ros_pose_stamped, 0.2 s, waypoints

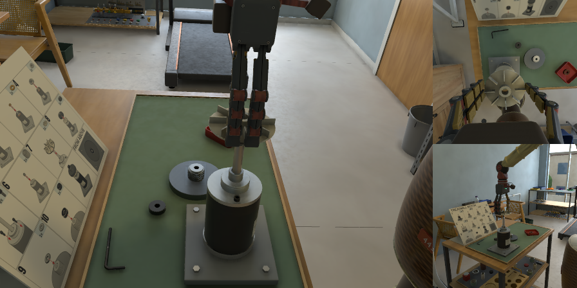R 603 -98 287, 0 0 -100, -25 -97 0, 97. Base. Camera 790 340 568, -27 -77 -57, -95 29 6
pose: {position: {x: 0.6026, y: -0.0981, z: 0.2871}, orientation: {x: 0.992, y: -0.127, z: 0.001, w: 0.002}}
gripper: {position: 0.0971}
base: {forward: 0.0000, left: 0.0000, turn_left: 0.000}

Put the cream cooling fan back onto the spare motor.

pose: {position: {x: 0.6034, y: -0.0983, z: 0.2698}, orientation: {x: 0.992, y: -0.127, z: 0.002, w: 0.003}}
gripper: {position: 0.0943}
base: {forward: 0.0005, left: -0.0002, turn_left: 0.000}
